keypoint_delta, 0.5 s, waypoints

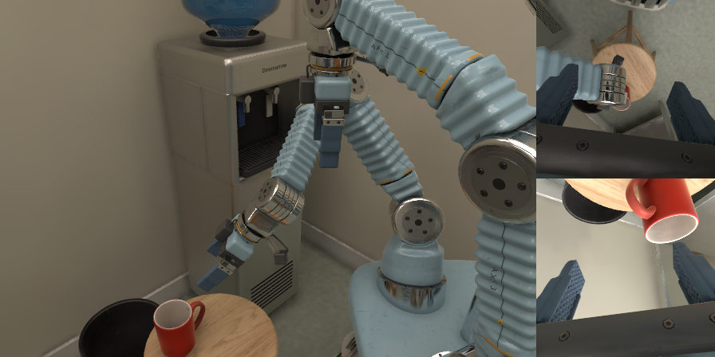R -122 571 618, -65 76 4, -5 0 -100, 94. L 95 276 587, 0 100 0, -1 0 -100, 94. Camera 1187, 0 50 87, 100 0 0

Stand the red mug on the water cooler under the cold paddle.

R499545436474475500474473500 L500501500
